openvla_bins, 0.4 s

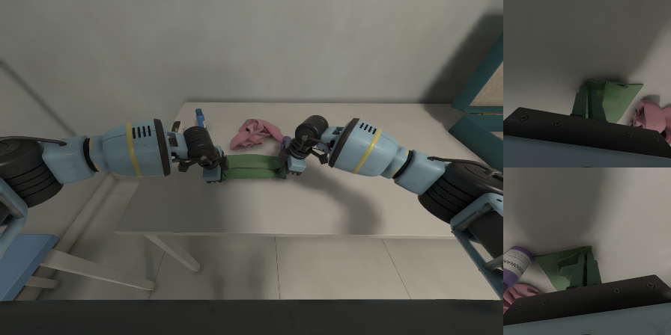R 112 22 617, -24 58 78, -2 80 -60, 4. L -105 32 616, 15 44 89, -2 -89 45, 6. Base. Head 0 49. Camera 501, 0 -66 -75

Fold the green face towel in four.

128 126 126 128 128 128 0 128 127 126 128 129 127 17 128 128 128 128 128
